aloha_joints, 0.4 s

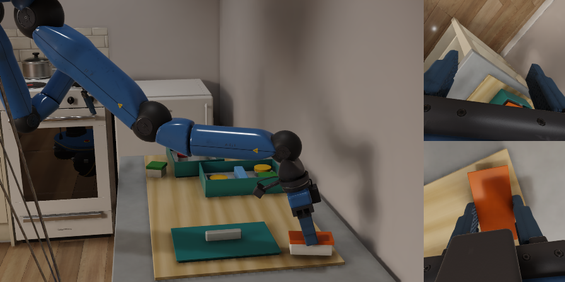R joints 53 43 47 3 -73 -12, 480 -734 62, 21 -20 -96, -67 -74 0, 49. L joints 11 9 126 0 -115 -98, 497 298 200, 35 7 -93, 93 4 35, 94. Torso joints 715. Base. Camera -407 -1474 627, 60 75 -28, 78 -63 -1
[0.197, 0.164, 2.203, -0.002, -1.999, -1.718, 1.00, 0.932, 0.743, 0.818, 0.055, -1.271, -0.202, 0.52, 0.715, 0.000, 0.000, 0.000]

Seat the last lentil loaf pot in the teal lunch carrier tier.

[0.196, 0.163, 2.203, -0.003, -1.998, -1.718, 1.00, 0.932, 0.743, 0.823, 0.054, -1.275, -0.202, 0.42, 0.760, 0.000, 0.000, 0.000]
